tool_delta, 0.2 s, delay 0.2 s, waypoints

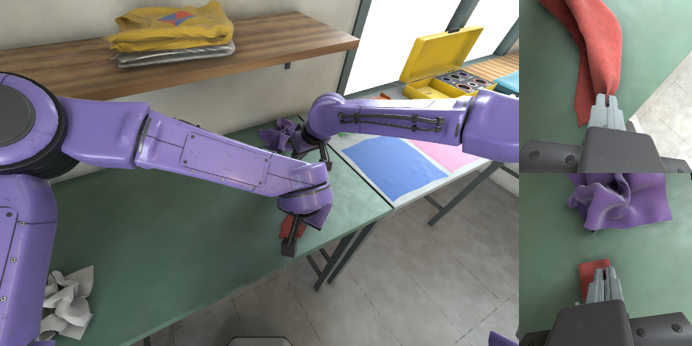R 112 466 490, -17 92 35, 91 0 42, 4. L 105 466 278, 18 94 29, 84 0 -54, 4. Base. Head 0 48. Camera 519, 0 74 67, 100 0 0

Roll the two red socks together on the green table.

R501480528501492500501 L481480521500500500500 B500500500 E501499
